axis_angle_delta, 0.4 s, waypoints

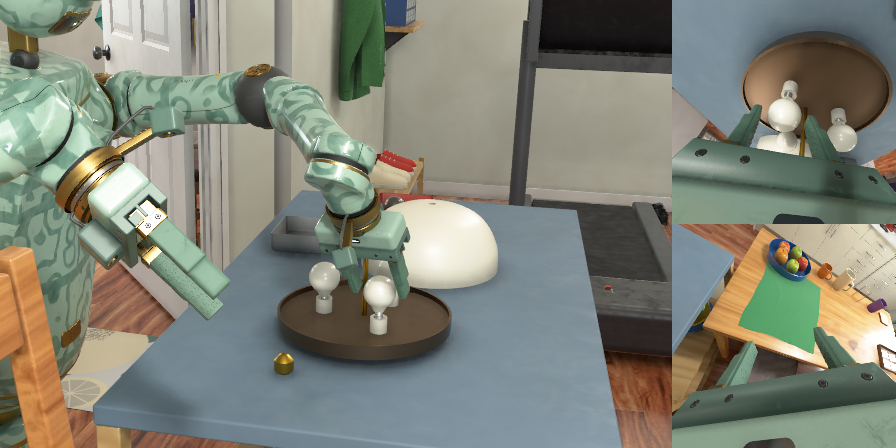R 510 -425 242, 78 -13 -62, 31 -77 56, 80. L 605 21 93, 20 43 -88, -95 29 -8, 60. Base. Camera 739 -1119 526, -16 94 -29, 98 17 2

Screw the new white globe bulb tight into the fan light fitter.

right position: 0.0 0.0 0.0
left position: -0.1 0.0 0.4; rotation: -0.43 -0.26 0.86 24.3
base: 0.0 0.0 0.0
